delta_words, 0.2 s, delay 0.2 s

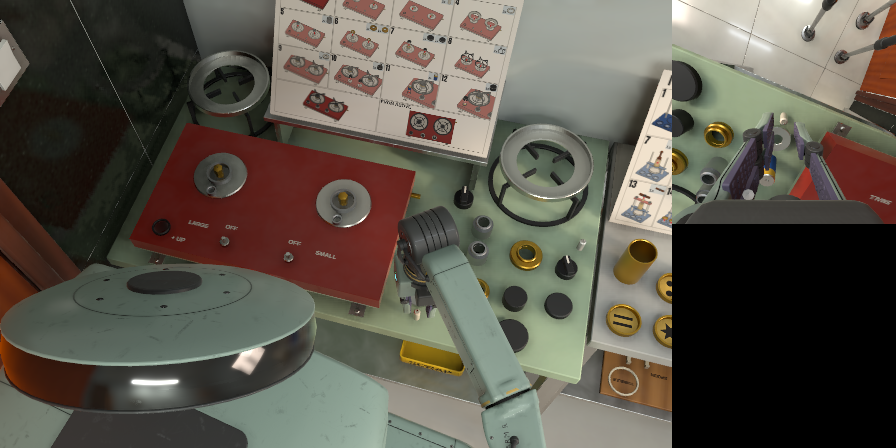R 88 1091 460, 0 100 0, -99 0 -10, 26. Base. Camera 1918, -4 87 49, 100 5 0

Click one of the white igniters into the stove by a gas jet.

R down 17 tipaway 0 B500500500
